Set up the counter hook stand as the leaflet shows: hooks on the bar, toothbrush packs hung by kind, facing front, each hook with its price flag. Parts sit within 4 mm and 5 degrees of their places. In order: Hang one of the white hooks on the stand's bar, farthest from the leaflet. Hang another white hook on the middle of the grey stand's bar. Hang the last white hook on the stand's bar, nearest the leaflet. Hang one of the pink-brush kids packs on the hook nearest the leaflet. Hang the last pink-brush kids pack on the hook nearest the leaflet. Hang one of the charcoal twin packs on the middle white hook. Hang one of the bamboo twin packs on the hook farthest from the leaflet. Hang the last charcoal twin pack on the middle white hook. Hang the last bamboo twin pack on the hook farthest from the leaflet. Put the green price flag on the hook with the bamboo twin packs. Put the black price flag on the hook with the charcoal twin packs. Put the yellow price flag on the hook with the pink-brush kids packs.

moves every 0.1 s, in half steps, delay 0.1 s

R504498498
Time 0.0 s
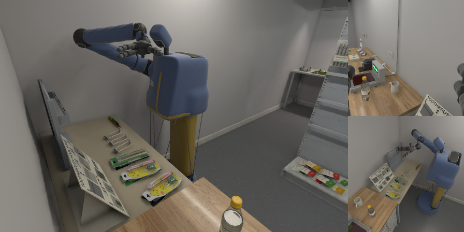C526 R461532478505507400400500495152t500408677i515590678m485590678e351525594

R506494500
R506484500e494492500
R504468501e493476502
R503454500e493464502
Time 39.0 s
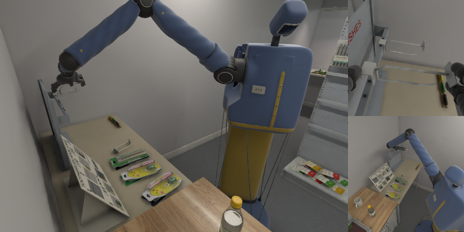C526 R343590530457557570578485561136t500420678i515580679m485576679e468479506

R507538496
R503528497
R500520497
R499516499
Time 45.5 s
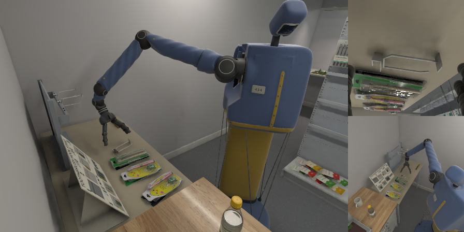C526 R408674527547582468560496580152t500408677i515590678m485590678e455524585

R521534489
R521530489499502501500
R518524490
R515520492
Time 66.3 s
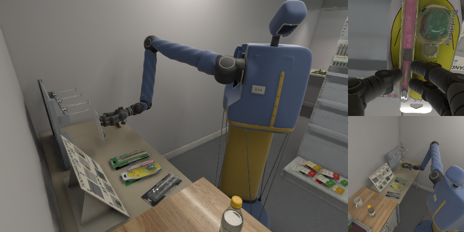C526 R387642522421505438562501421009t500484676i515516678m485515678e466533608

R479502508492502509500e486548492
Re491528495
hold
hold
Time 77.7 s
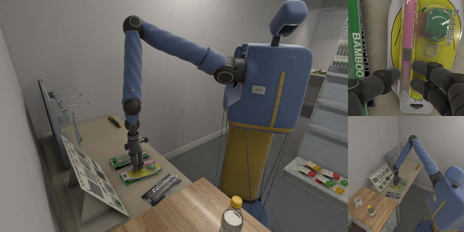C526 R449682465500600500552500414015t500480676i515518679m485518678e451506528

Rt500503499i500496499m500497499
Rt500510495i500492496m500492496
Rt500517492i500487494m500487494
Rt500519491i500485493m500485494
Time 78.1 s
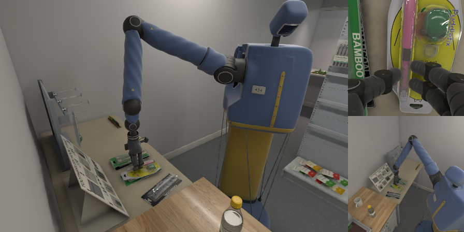C526 R449682465500600500552500414011t500482676i515515678m485515678e451506528

Ri500485494
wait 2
R501468501e507480504
R500438503499500501500e519454512
R498416511497500506500e529436527
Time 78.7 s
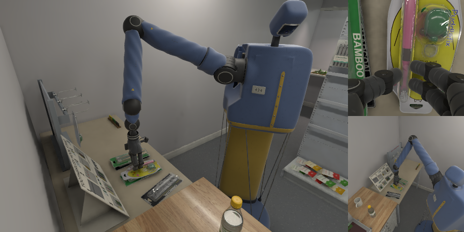C526 R449680465500600500552500414010t500483676i515515678m485515678e451504529

R492416523493500510500e535432539
R484428537488498516500e542428543
R476440549484498523500e543434554
R471450557481498526500e537452571
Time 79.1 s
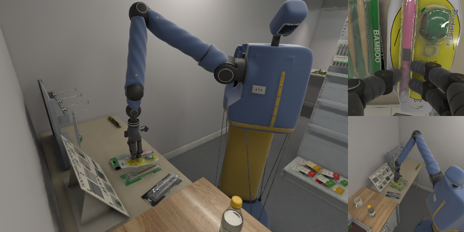C526 R447666467495600496552499415010t500483676i515515678m485515678e460488536

R465456560478498529500e534464581
R462462563477498530500e529474583
R461464562478498532500
R458464559478498532500
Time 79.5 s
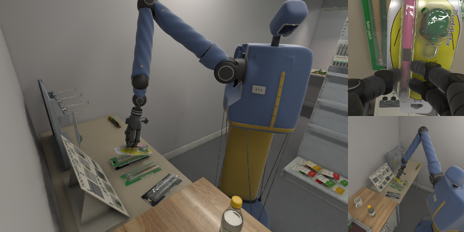C526 R439655481473594479554497416010t500483676i515515678m485515678e468478552

R456468558477498533500
R455472557477498533500
R452476557477498533500
R451478555477498533500
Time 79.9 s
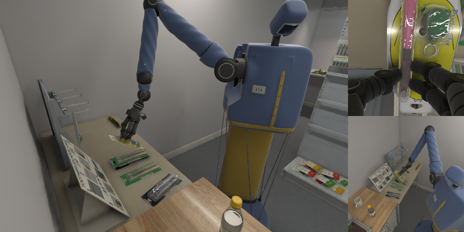C526 R428648492454581464556496417010t500483676i515515678m485515678e473477570

R448480552477498533500
R446484551478498535500
R443486548478498535500
R442490547477498533500
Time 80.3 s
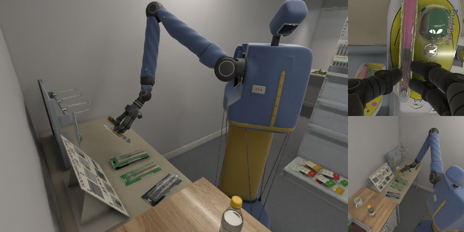C526 R417644503438562452558496419010t500483676i515515678m485515678e474486586

R439490547478498535500
R438494543477500536500
R438496540477500536500
R435500537477500536500
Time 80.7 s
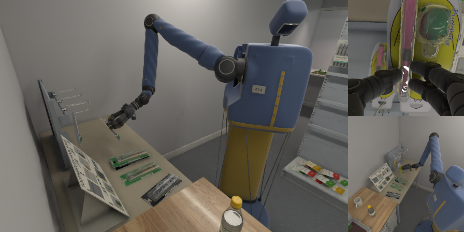C526 R403642513427539444560497420010t500483676i515515678m485515678e468503595

R433502536478500535500
R437504532480500533500
R446504526481500529500
R459502517485500522500e474592492
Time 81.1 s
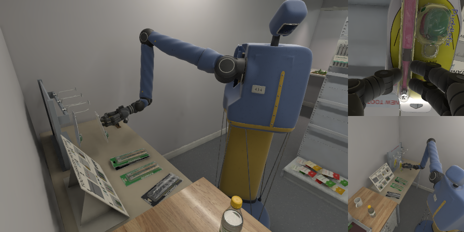C526 R389642521421513440561499421010t500483676i515515678m485515678e460524595

R473498508491500516500e492570512
R486496503493502510500e498550514
Re497530506
hold
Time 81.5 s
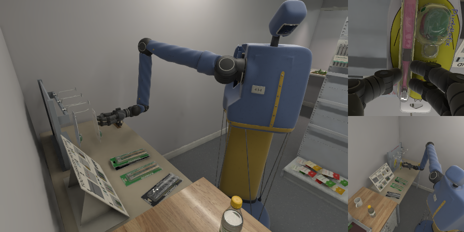C526 R382642524421499439561500421010t500483676i515515678m485515678e458537596

hold
hold
hold
R499490499e503504506
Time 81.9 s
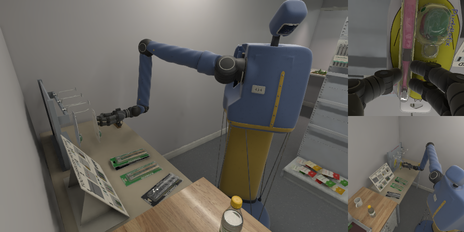C526 R382642524420499439561500420010t500483676i515515678m485515678e458538597

R496482496501498501500e507500513
R491476495501496501500e512494519
R491474495e513492521
R490476493500498500500e513494521
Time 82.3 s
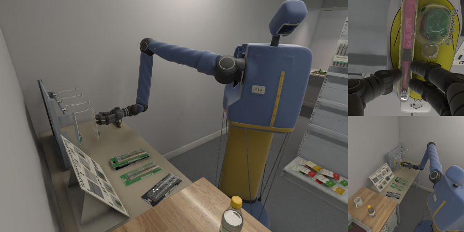C526 R380639523421498438562501421010t500483676i515515678m485515678e460536600

R488480492500498500500e512500519
R486486489e508508515
R485492486500498500500e502516507
R484498485e496522499
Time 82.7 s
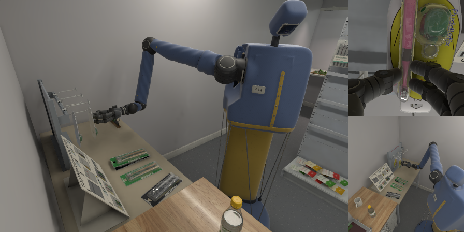C526 R377636521422498438562501422010t500483676i515515678m485515678e463535605

R481502482499500501500
R478502479
R477504475497500500500
R474502472496500499500
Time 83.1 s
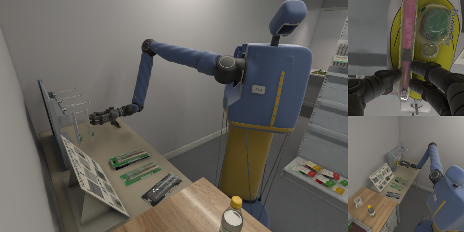C526 R372637517422497437563500422010t500483676i515515678m485515678e462538604

R472500471494500497500
R475500474494500497500
R481500479494500497500
R488500486
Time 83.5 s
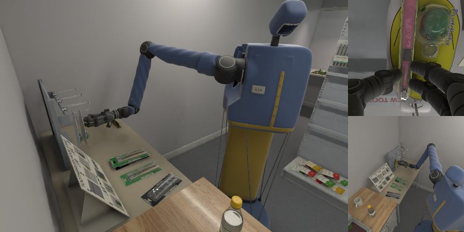C526 R367638511422496437563496423010t500483676i515515678m485515678e459541601

R496502493
hold
R503500500
hold
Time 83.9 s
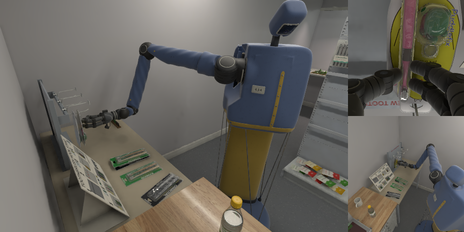C526 R365639510422495437563495422010t500483676i515515678m485515678e458543599

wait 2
Rt500509496i500492497m500493497
Rt500499500i500499500m500499500
Rt500498500i500501500m500501500
Rt500498500i500503500m500503500
Rt500497500i500504500m500504500
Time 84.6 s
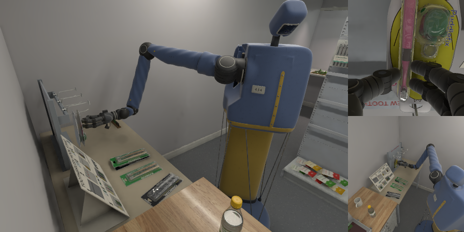C526 R365639510422495437563495422013t500481676i515516678m485516678e458543599

Rt500492500i500509500m500509500
Rt500493500i500509500m500509500
hold
Ri500503500
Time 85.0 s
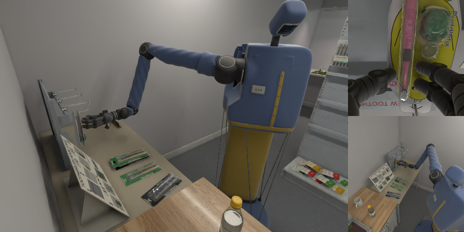C526 R365639510422495437563495422029t500473676i515525678m485525678e458543599

hold
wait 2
R519496512t500491501i500508500m500508500
R538496527t500483501i500517500m500517500
R558494541501500496500m500515500
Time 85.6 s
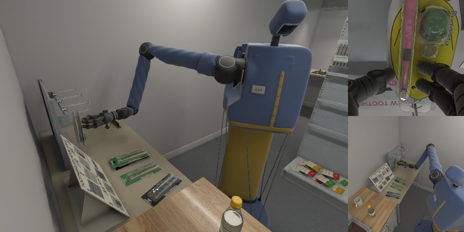C526 R366639511422496437563495422034t500471676i515528678m485528678e458543600

R571492545504500493500
R580486540510500490500
R584484527515498484500
R587484507519498477500
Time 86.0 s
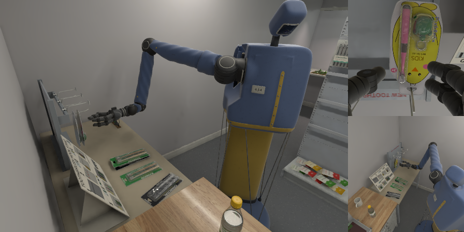C526 R378639518422500438562495422064t500456677i515543678m485542678e464534606

R587484492523498472500e553400528
R587484480526498472500
R588486476527496471500
R587490472527496471500
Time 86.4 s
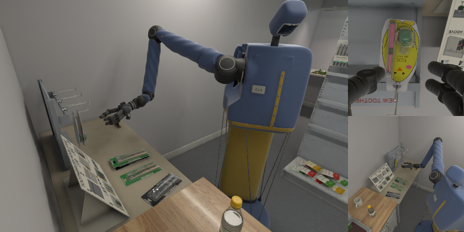C526 R395636519424521439562496421065t500456677i515543678m485543678e474514612

R587492469527496468500
R587496463527498468500
R586498458529498469500
R588502451529496469500
